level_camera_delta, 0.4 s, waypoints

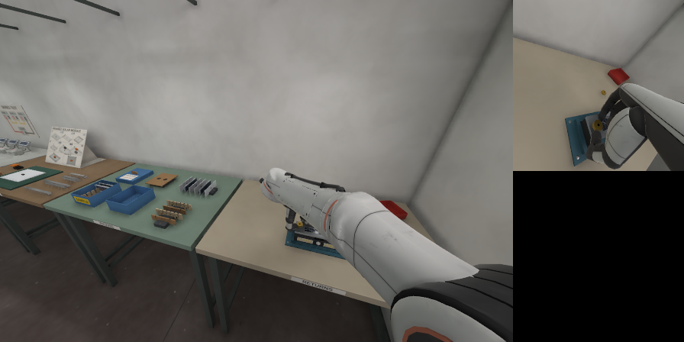R 177 510 517, 3 100 3, 88 -4 48, 16, tips 24 40 155, 24 93 157, 9 62 105, -14 57 94, -31 56 84. Base. Camera 576, 0 45 89, 100 0 0

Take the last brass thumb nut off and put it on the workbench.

R498501500498589499500t500500500i500499500m500500500r500501499l500500500 B500500500
